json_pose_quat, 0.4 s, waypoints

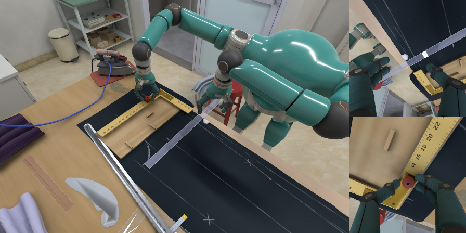R 476 -445 46, 1 0 -100, 53 -85 0, 30, tips 0 -24 145, 12 23 147, -12 23 146. L 409 -134 125, -4 -13 -99, 81 -59 4, 78, tips 0 49 146, 12 -46 147, -12 -46 147. Base. Camera 895 105 672, -49 -44 -75, -67 75 0
{"right": {"position": [0.476, -0.445, 0.046], "rotation": [0.001, -0.961, -0.276, -0.006], "gripper": 0.030, "thumb": [0.000, -0.024, 0.145], "index": [0.012, 0.023, 0.147], "middle": [-0.012, 0.023, 0.146]}, "left": {"position": [0.409, -0.134, 0.125], "rotation": [0.050, 0.889, 0.452, -0.049], "gripper": 0.078, "thumb": [0.000, 0.049, 0.146], "index": [0.012, -0.046, 0.147], "middle": [-0.012, -0.046, 0.147]}, "base": [0.000, 0.000, 0.000]}

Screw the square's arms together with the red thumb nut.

{"right": {"position": [0.476, -0.447, 0.046], "rotation": [-0.002, -0.736, -0.677, -0.007], "index": [0.012, 0.023, 0.146]}, "left": {"position": [0.396, -0.233, 0.104], "rotation": [0.078, 0.754, 0.649, -0.070], "gripper": 0.064, "thumb": [0.000, 0.043, 0.145], "index": [0.012, -0.041, 0.146], "middle": [-0.012, -0.041, 0.146]}}
